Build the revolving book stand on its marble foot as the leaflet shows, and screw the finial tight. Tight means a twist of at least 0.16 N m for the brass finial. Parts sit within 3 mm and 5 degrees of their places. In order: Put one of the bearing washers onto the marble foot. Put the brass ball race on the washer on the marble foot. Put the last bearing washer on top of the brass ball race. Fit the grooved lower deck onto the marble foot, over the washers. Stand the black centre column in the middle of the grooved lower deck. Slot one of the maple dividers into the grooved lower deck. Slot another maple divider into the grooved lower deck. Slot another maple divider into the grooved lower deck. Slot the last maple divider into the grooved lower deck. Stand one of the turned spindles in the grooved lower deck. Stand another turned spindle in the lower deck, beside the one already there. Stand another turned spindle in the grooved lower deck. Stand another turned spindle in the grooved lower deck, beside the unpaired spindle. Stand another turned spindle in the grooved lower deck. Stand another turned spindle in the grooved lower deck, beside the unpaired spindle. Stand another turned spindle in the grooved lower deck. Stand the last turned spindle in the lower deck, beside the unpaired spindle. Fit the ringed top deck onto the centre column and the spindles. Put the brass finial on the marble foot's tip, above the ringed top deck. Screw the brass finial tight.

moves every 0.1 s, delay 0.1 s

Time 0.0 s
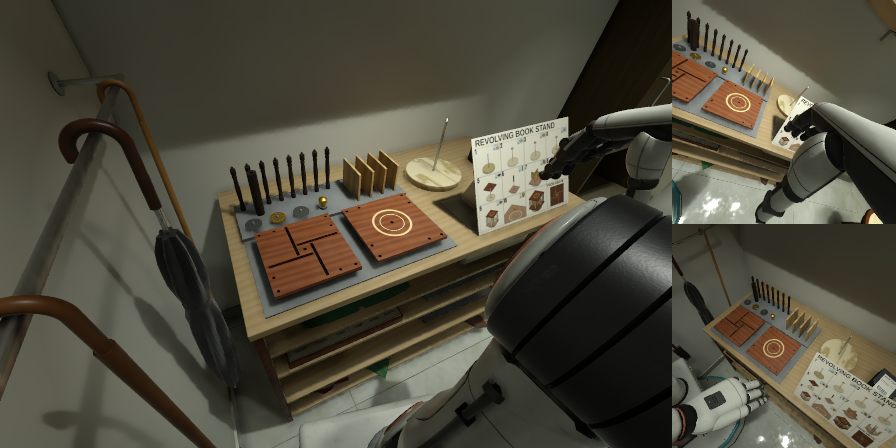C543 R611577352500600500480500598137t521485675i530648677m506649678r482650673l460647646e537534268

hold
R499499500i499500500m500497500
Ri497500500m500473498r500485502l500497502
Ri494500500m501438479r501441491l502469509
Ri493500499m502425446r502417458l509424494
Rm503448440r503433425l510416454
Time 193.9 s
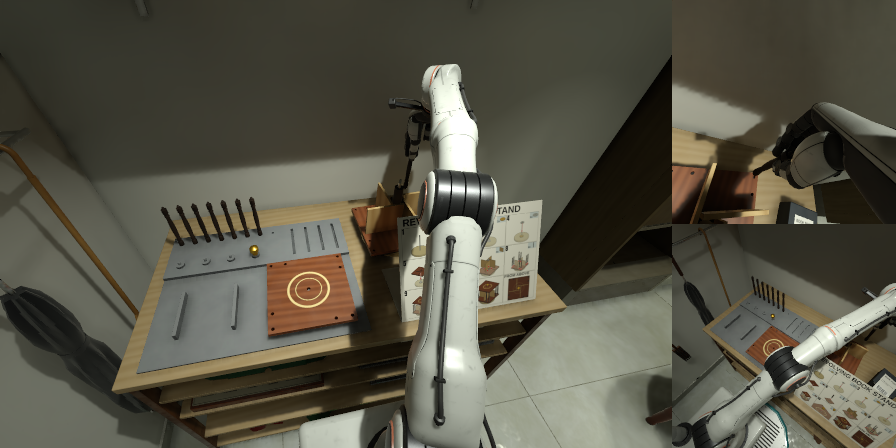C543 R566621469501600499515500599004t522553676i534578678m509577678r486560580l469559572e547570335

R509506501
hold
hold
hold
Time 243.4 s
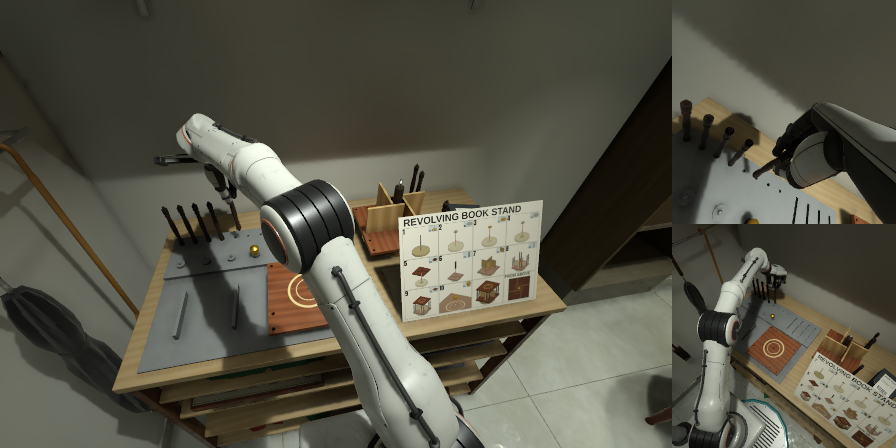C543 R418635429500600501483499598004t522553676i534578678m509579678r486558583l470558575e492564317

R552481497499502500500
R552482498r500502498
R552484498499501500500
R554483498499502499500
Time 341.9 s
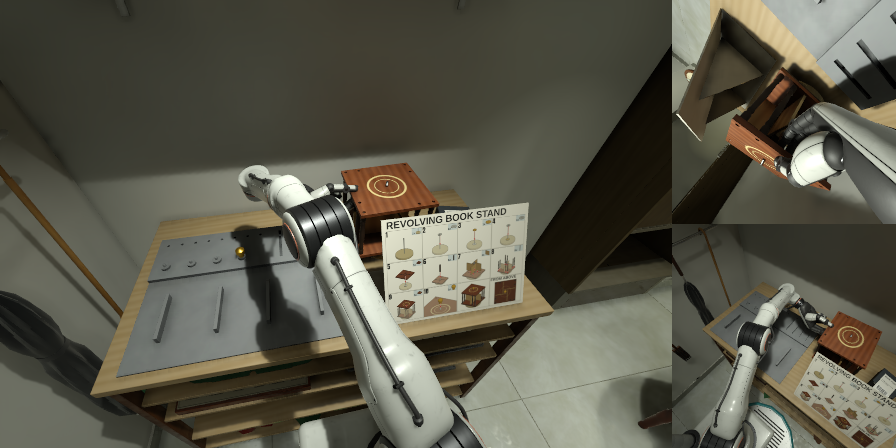C543 R514631430593474526526596502008t523561673i533590677m509589677r486561579l469560572e494582333

hold
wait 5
R501499501501502499500
R501500503500503501500t501526487i499491498m500489496
R501500502500503500500t500509496i500497499m500496499
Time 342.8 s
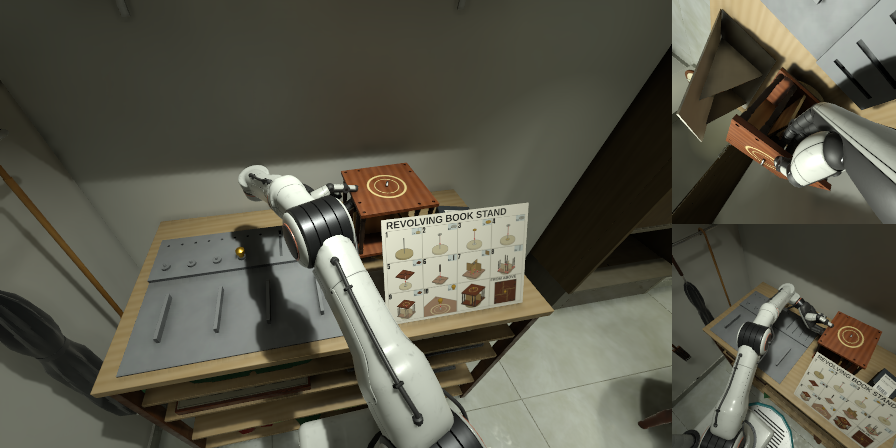C543 R514631430593474525526596502008t523561673i533590677m509589677r486561579l469560572e494583334

Rt500499500i500501500m500501500
Rt500499500i500502500
Rt500500499i500503500m500503500
Rt500499499i500503500m500503500
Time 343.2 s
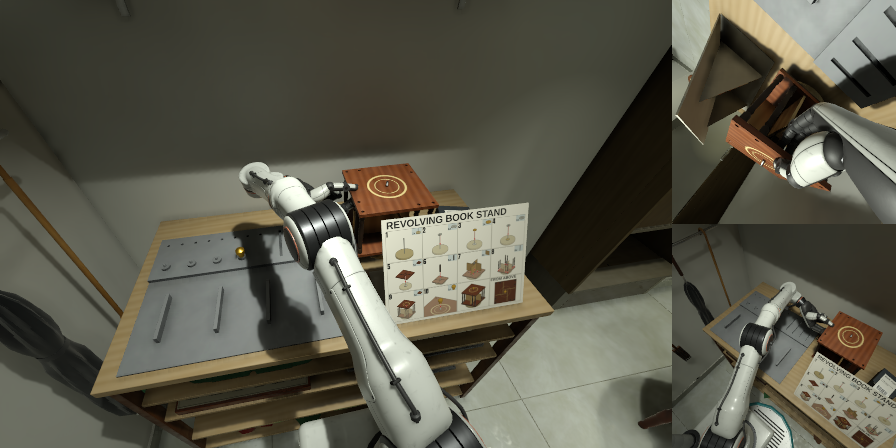C543 R514631430594475522526597501012t523558674i533591677m509590677r486561579l469560572e493586335

Rt500493500i500506500m500506500r500499502l500499502
Rt499484502m500504501
Rt499484503i501502501m500501501r500497509l501497507
Rt499490502i501499501m500498500r500498506l501498504
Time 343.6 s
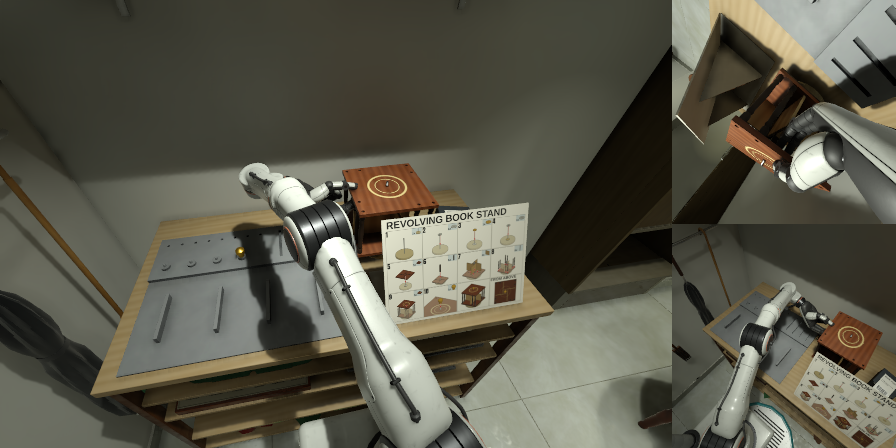C543 R514631430594474522526596502026t522550674i533597677m509596678r486560581l469559573e493586335

Ri501497501l501498507
Ri500496500m500499500r500500503l501499506
Rl501499506
Ri500499500r500500503l500500503
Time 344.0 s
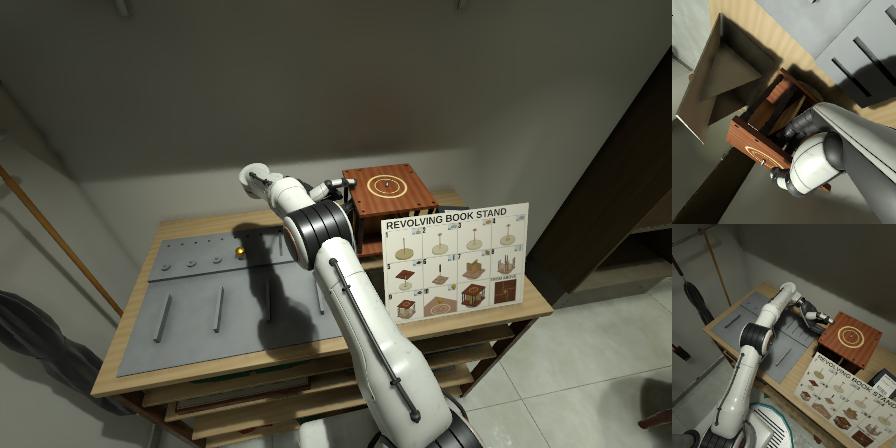C543 R514631430594474522526596502033t521540676i534595678m509594678r486558588l470556582e493586335

Rr500500503l500500501
R499499499r500500503
R490499497
R479499495500500501500t500496500i500503500m500503500r500499502
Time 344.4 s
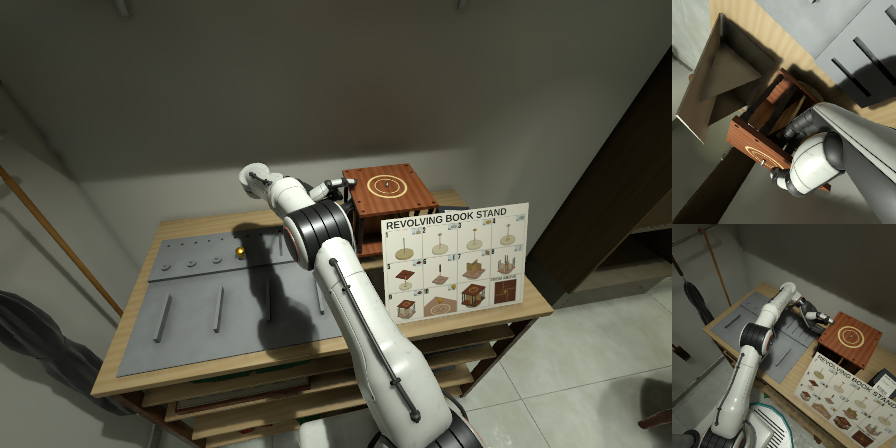C543 R514631430594474522526596502033t521540676i534594678m509594678r486558592l469555584e493586335

R474499494500499502500t500493500i500506500m500506500
R474499493499499504500
R476497493498499511500
R476496494496498518500m500501500
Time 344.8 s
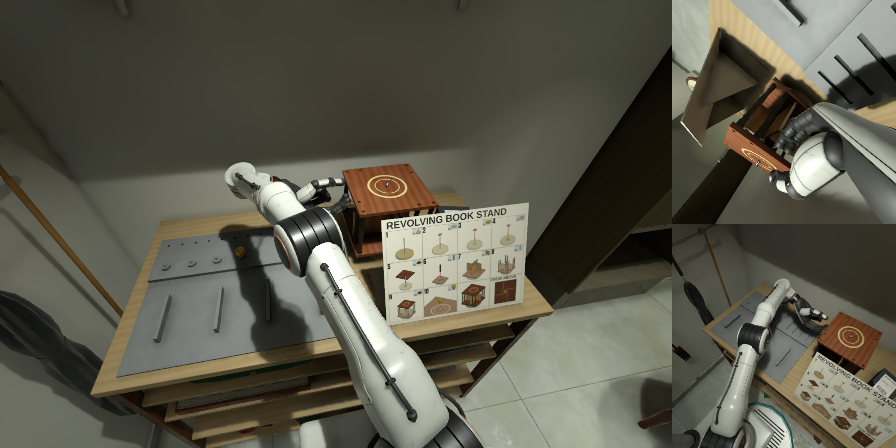C543 R503631428595477523523597501044t521534676i534599678m509599678r486557594l469555584e489589334

R472497493494498523500
R467502491493498526500
R462506489493498527500
R460509489493497527500
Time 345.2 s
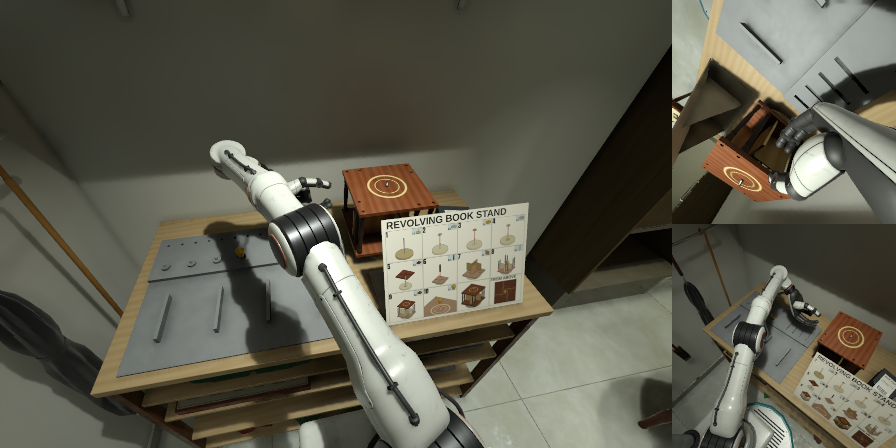C543 R490633425596510526492599493046t521533676i534600678m509600678r486557594l469555584e488584331

R459512488493497527500
R458513488492497527500
R458515488492498527500
R459516488492498527500
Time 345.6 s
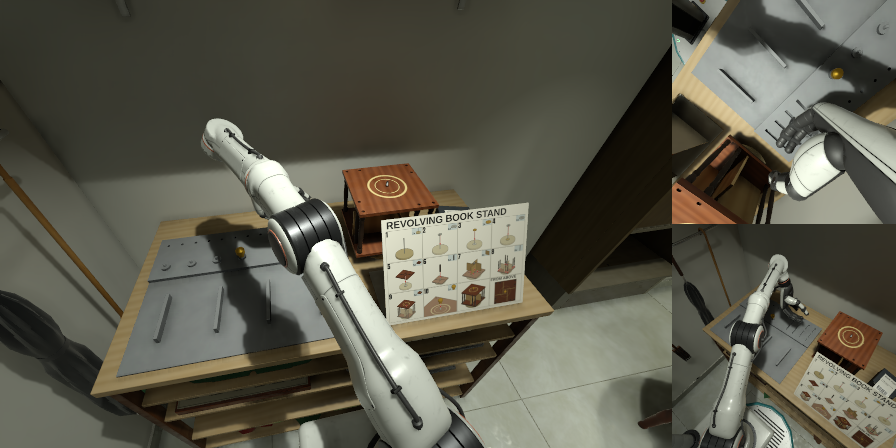C543 R470640420583548527456587481046t521533676i534600678m509600678r486557594l469555584e489581330

R459516487491497527500
R459517487491497527500
R460518488491498527500
R461518488491498527500
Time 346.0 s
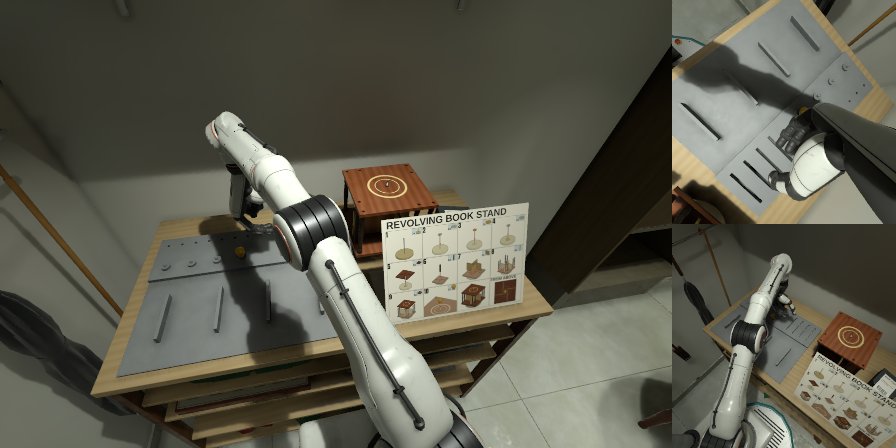C543 R450649414558579521428562468046t521533676i534600678m509600678r486557594l469555584e491579330

R462518488491498527500
R465517489490498527500
R472514492491498524500
R479512494493498520500
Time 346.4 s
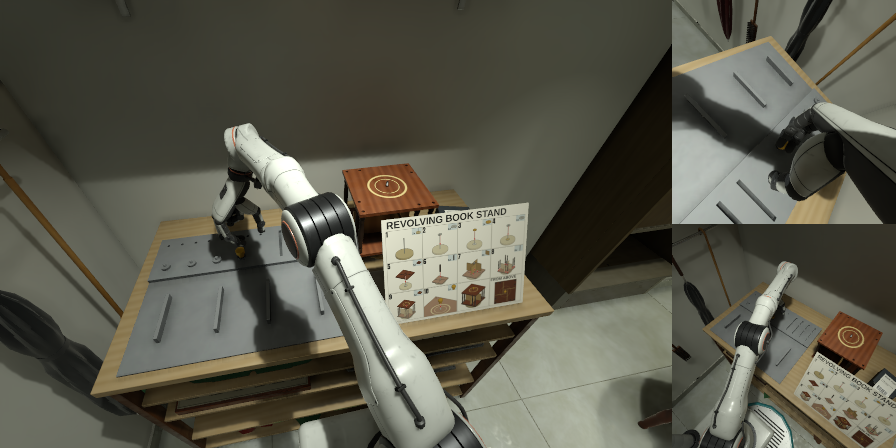C543 R431658408525596509413526459046t521533676i534600678m509600678r486557594l469555584e494580332

R486509496494499515500
R492505497496499511500
R497502498498500507500
R501500499
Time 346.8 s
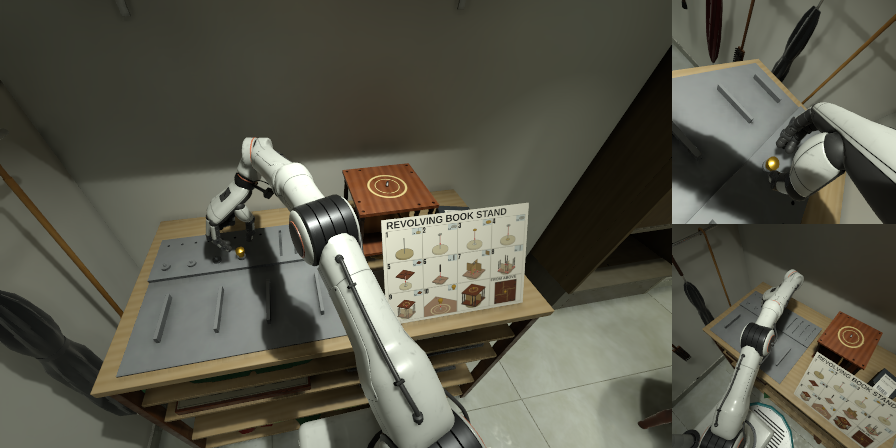C543 R422662406502600501411502455046t521533676i534600678m509600678r486557594l469555584e496583335

hold
hold
hold
hold
hold
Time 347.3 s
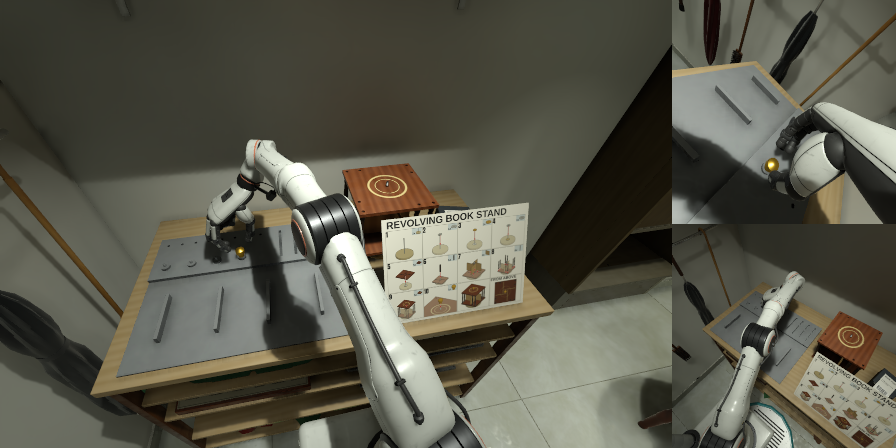C543 R422663406500600500410500456046t521533676i534600678m509600678r486557594l469555584e497582335

R501508500
R501517501t500502500i500496500m500497500
R502519501t500504500i500495500m500495500
R502514501t500504500i500494500m500495500
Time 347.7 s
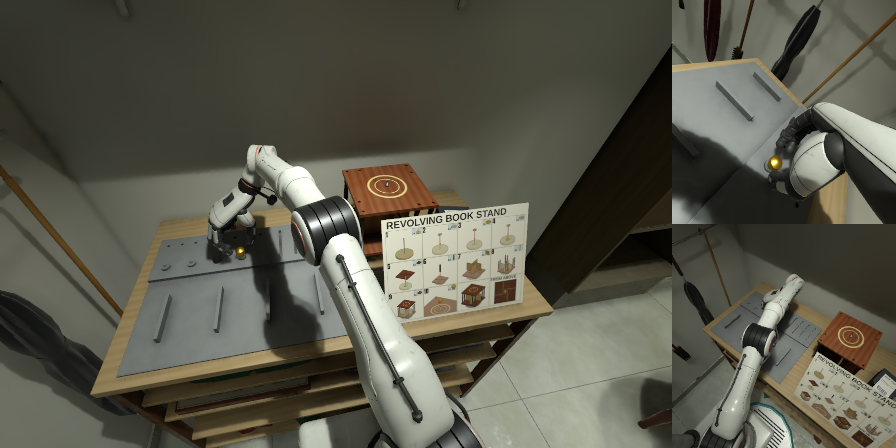C543 R422668406500600500410500456043t521534676i534598678m509598678r486557594l469555584e497584336

R502511500t500504500i500494500m500495500
R501510499t500503500i500494500m500495500
R501505499t500503501i500494500m500495500
Rt500503500i500494500m500494500
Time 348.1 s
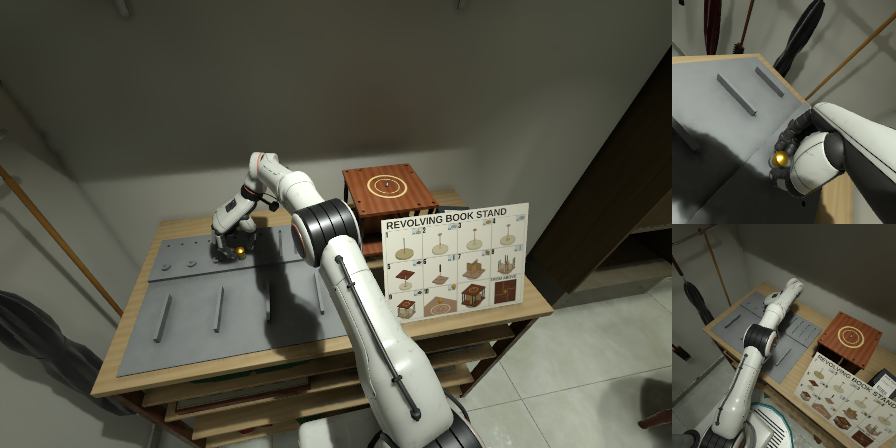C543 R422673407500600500410500456031t522539676i534590678m509591678r486557594l469555584e496586337

Rt500505500i500499500m500499500
Rt500506499
Rt500505500
Rt500504500
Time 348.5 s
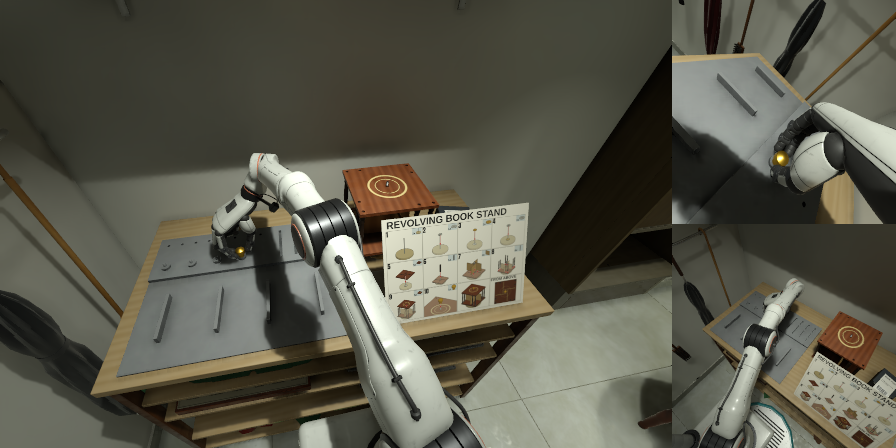C543 R422673407500600500410500456025t522544676i534589679m509590678r486557594l469555584e496586337

Rt500504499i499494498m500496498r500500499
Rt501515495i498488496m499490496r500501496l501501497
Rt502525491i497483495m499485494r500500496l501501496
Rt503528490i497483495m499485494r500500496
Rt503528490r500500496l501501496
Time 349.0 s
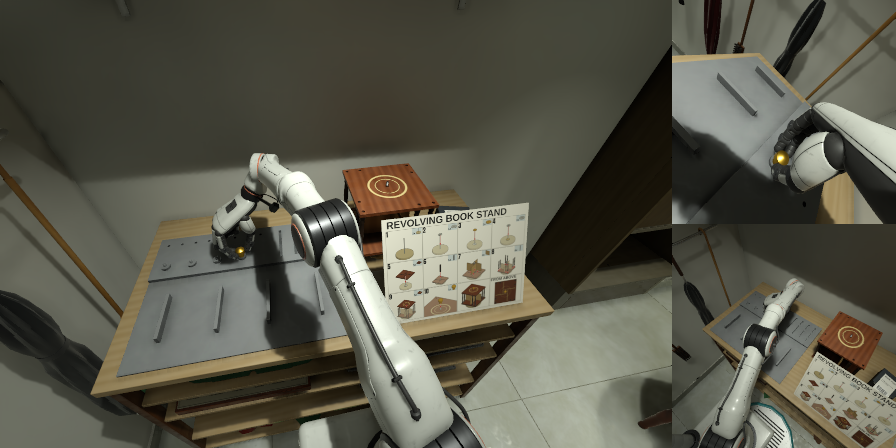C543 R422673407500600500410500456020t522547676i534587678m509588677r486557590l470556581e496586337

Rr500500496
R501498500500501500500r500501496l500501497
R501496500500506500500r499501496l500501497
R501494499500513500500
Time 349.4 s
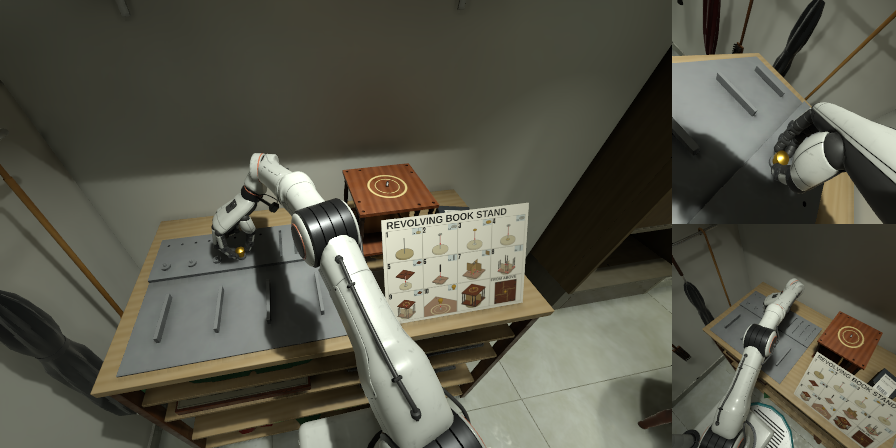C543 R422673407500600500409500457020t522547676i534587678m509588677r486558585l470558577e496586337

R501494499501524500500t503528490r499501496l500501497
R501493499501533500500
R500493498502537501500t506528490r500502497l500501497
R500493498502540501500t510528490m499485494
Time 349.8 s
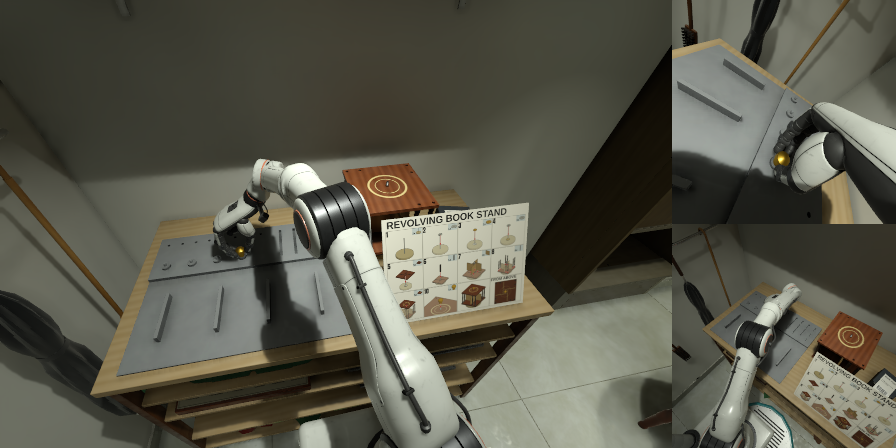C543 R422673406501600498400501495019t516547676i534585678m509589678r486558581l469559574e499574330

R500492498502538500500
R500492499502529500500t511528490m500484494r499502499
R500493499502522500500
R500493499502520500500t513528490
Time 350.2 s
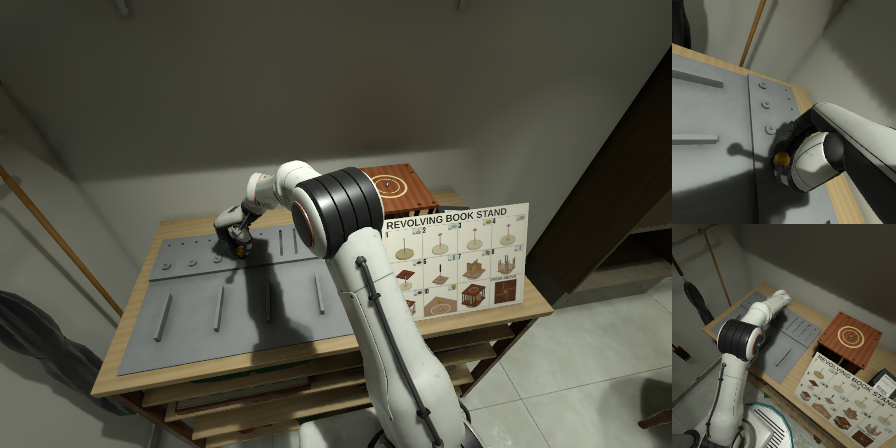C543 R422673406500600499410500544019t517547676i534585678m509589678r486561579l469560572e501561320

R499493498501520500500
R499493498501520500500
R499493499501518499500
R499493499501516499500
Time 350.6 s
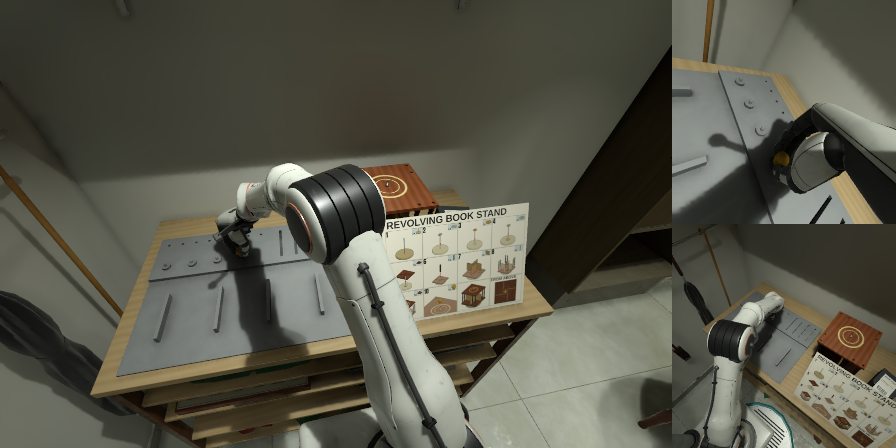C543 R422673406500600499427500568019t519547676i534585678m509589678r485561579l469560572e501557314

R499493499501515500500
R499493499501515500500t512529489
R499493500501515499500
R499494500501515499500m499483492
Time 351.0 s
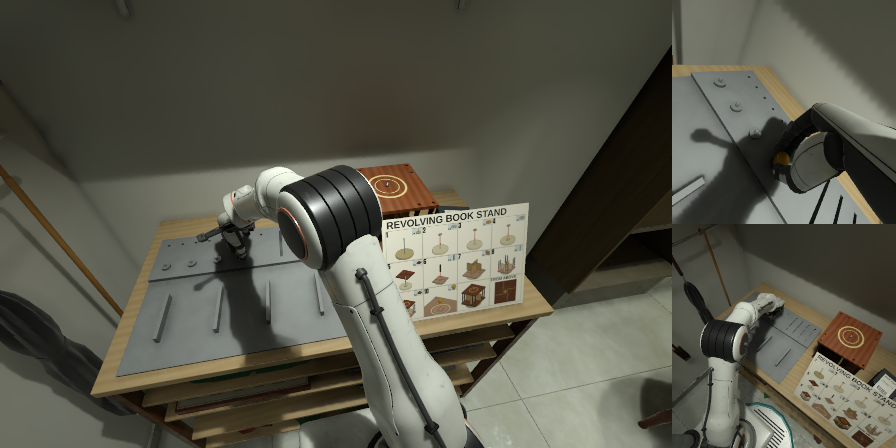C543 R422673405500600499444501583019t520547676i534584678m509590679r485561579l469560572e499555311

R499494500501516499500
R499494500501519499500
R499494500501522500500
R499494500501523500500
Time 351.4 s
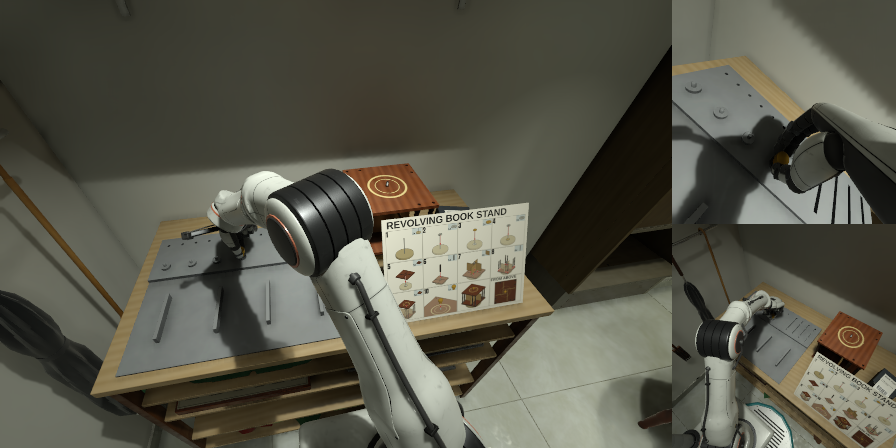C543 R421672405500600499467501594019t522548676i534585678m509590679r485561579l469560572e496556309

R499493500501523499500
R500494501501527498500t504525491m499481491
R501495501501536498500t497520493m498478490
R501499499500542498500t494513495i499492497m499487495
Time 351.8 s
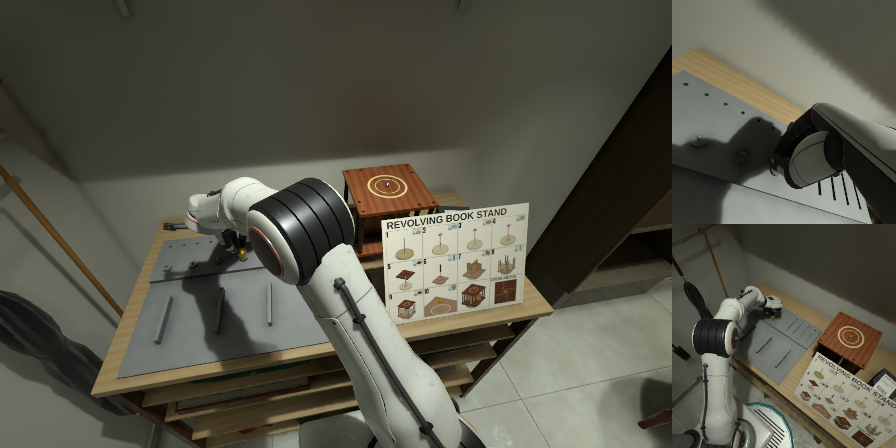C543 R421670406499600500506500600000t530562671i532578676m509580674r485561579l469560572e491558308

R500501498500542498500t494510497i499492498m500497500
R500501498500538498500t495510496m500498500l501500501
R500501498499528499500t497511495i499491496m500496498
R500502497499518499500t499511495i499490496
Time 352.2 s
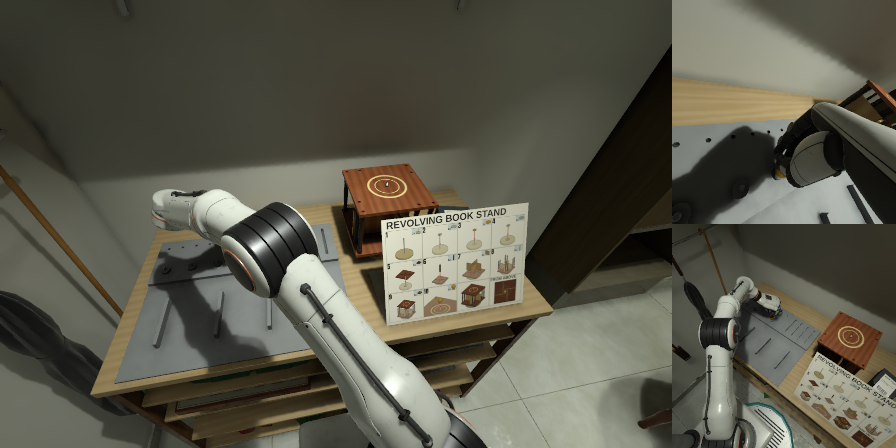C543 R420670407499600501560500580000t525564671i532579677m508579675r485561579l469560572e480570312

R501503496499509499500t499511495m500493496
R500503496499503499500
Rt499509496i498491497m499493497r500501499l500500499
R500502495t498501499i499495498m499496499r500501497l499501497
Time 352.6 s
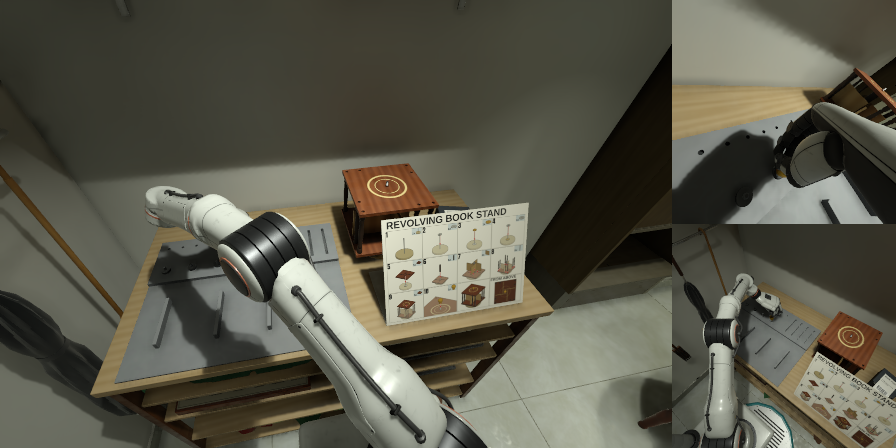C543 R420670407500600501569500572000t525565671i533579676m509580675r485561580l469560572e477576314

Rt498494502i500499500m499500501
R501499499500500500500t497487504i501503501m500503502r500501497l500501498
Rt498485504i501505501m500503501r500501500l501500501
Rt499490503i501504501r500499504l502498504
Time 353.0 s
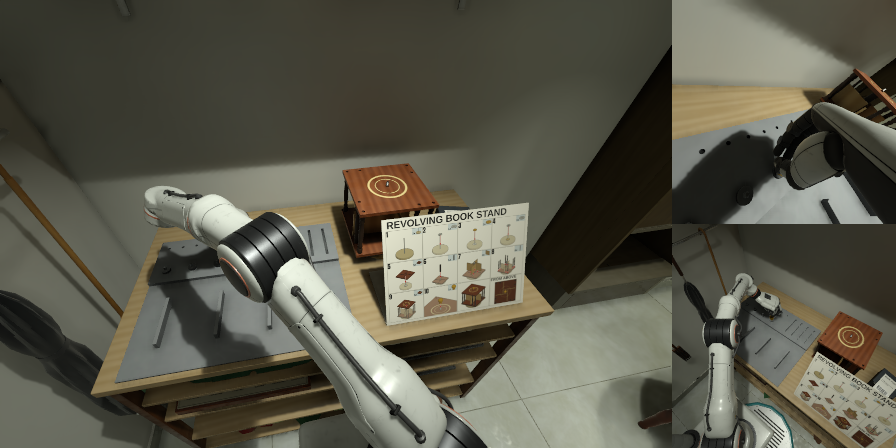C543 R420669407500600501569499572004t522556674i533580677m509582677r486562576l467561569e477576315

Rt500498501i500499500m500499500r500498506l502497505
Rr501498506l501498505
Rt500505499i499496500m500497500r501498504l501499504
Rt500508498i499496499m500497499r500499503l501499503
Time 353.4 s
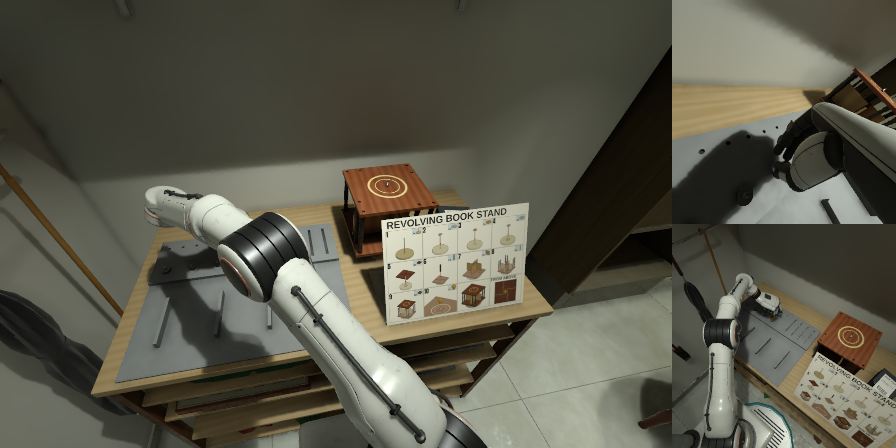C543 R420670407500600501569500572010t522551675i534581677m509583677r486560583l469558575e477576315

Rt500504499i500498499m500498499r499499502l501499502
Rt500500501m500499500r499499502l501499502
Rt500498501r500499502l501500502
Rr500500502l501500502
Rt500501500i500499501m500499500
Rr500500501
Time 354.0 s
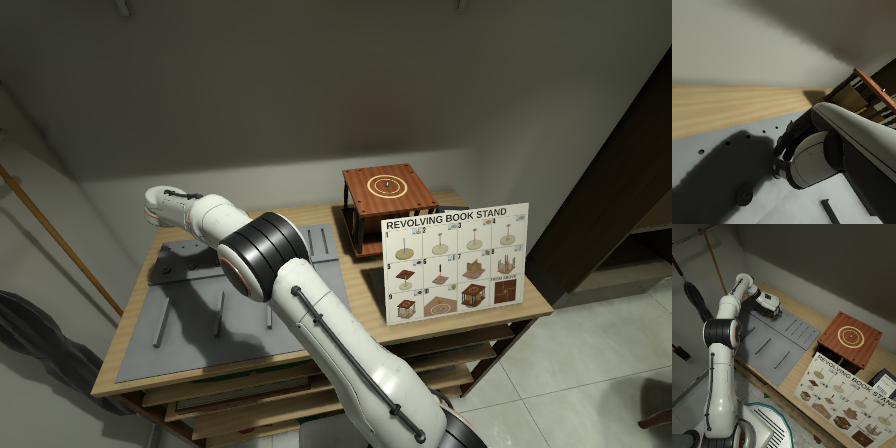C543 R420670407500600501569500572004t522554675i533578677m509581677r486558588l470557579e477576315

Rm500498500
Rt500501500i500499500
Rt500502500i500499500m500498500
Rm500498499
Ri500498500m500497499
hold
Rt500501499
R501499499m500497499
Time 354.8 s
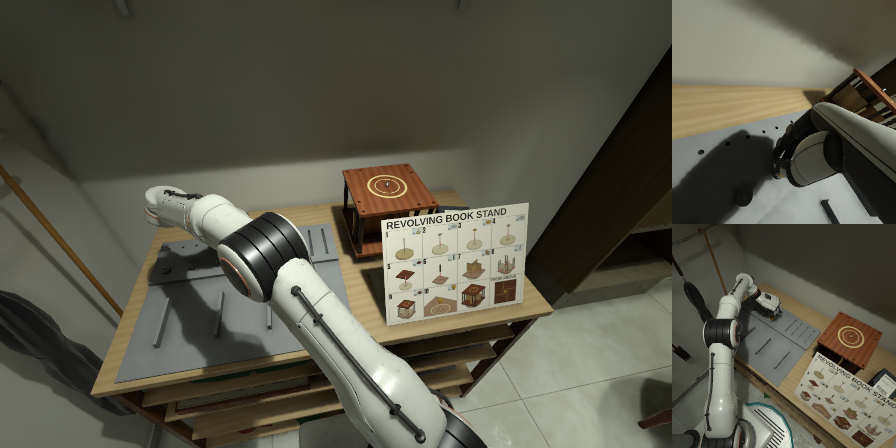C543 R421670407500600501569499572000t522558675i533575678m509580677r486558588l470557580e476576315

Rt500501500
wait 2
Ri500499499
Rt500501500m499497499
hold
R501495499t500499500i500501500m500498499r500500501l500500501
R501487499500499500500t499490501i501510501m500506500r500499502l500499502
R501478499500495500500t499479502i500520502m500516501r500500503l500500502
R501473501500489500500t499477501i499519501m500520501r500500503l500500503
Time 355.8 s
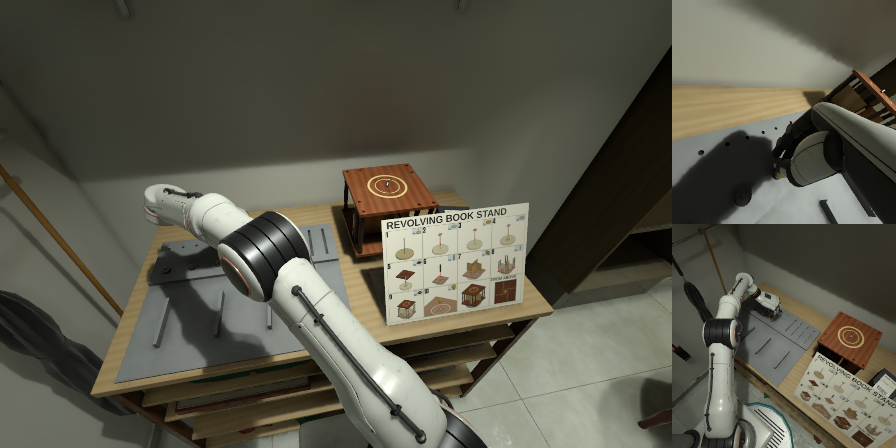C543 R421667407500600501569500573002t522556675i534577677m509580677r486558590l470556581e477575314

R500469505500483501500i499515500r500500503
R499465512500478501500l500499502
R498463518500475500500
R496466522500475500500
